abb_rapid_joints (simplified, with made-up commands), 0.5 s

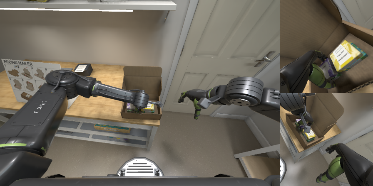R joints 60 77 -51 141 71 -77 43, 352 -238 1035, -8 -3 -100, 94 34 -8, 91, tips 15 -6 124, 24 100 126, 6 99 125, -10 40 66, -21 40 59. L joints 87 13 -109 106 45 -89 93, 458 26 906, 1 27 -96, -100 5 0, 80, tips 15 1 124, 24 -94 125, 6 -94 125, -10 -40 61, -22 -40 56. Torso joints 457. Base. Head 0 48. Camera 102 -2 1424, 67 0 -74, 0 -100 0
T_ROB_R: MoveAbsJ [60.0,77.3,-51.4,141.4,71.2,-76.7,42.7], v10, fine, tool0;
T_ROB_R: g_MoveTo 91.0;
T_ROB_R: Set_thumb [15.1,-6.4,124.4];
T_ROB_R: Set_index [23.5,99.8,125.6];
T_ROB_R: Set_middle [6.0,99.5,125.0];
T_ROB_R: Set_ring [-10.2,40.1,66.3];
T_ROB_R: Set_little [-21.2,39.5,59.2];
T_ROB_L: MoveAbsJ [86.7,13.4,-108.5,106.0,44.8,-89.2,92.6], v10, fine, tool0;
T_ROB_L: g_MoveTo 79.6;
T_ROB_L: Set_thumb [15.3,0.7,124.4];
T_ROB_L: Set_index [23.8,-93.9,125.4];
T_ROB_L: Set_middle [5.8,-94.1,125.5];
T_ROB_L: Set_ring [-10.1,-40.4,61.4];
T_ROB_L: Set_little [-21.7,-39.9,55.6];
Set_torso [457.0];
Set_base [0.0,0.0,0.0];
Set_head [-0.1,47.9];

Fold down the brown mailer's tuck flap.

T_ROB_R: g_MoveTo 90.6;
T_ROB_R: Set_thumb [15.1,-6.3,124.5];
T_ROB_R: Set_index [23.4,99.5,125.1];
T_ROB_R: Set_middle [5.9,99.7,125.0];
T_ROB_R: Set_ring [-10.3,39.9,66.1];
T_ROB_R: Set_little [-20.9,39.6,59.3];
T_ROB_L: MoveAbsJ [87.8,13.8,-107.4,106.8,46.0,-90.1,91.9], v30, fine, tool0;
T_ROB_L: g_MoveTo 79.5;
T_ROB_L: Set_thumb [15.4,0.5,124.4];
T_ROB_L: Set_index [23.8,-93.4,125.5];
T_ROB_L: Set_middle [5.7,-94.6,125.4];
T_ROB_L: Set_ring [-10.1,-40.4,64.5];
T_ROB_L: Set_little [-21.0,-39.9,59.1];
Set_base [-0.1,0.1,0.0];
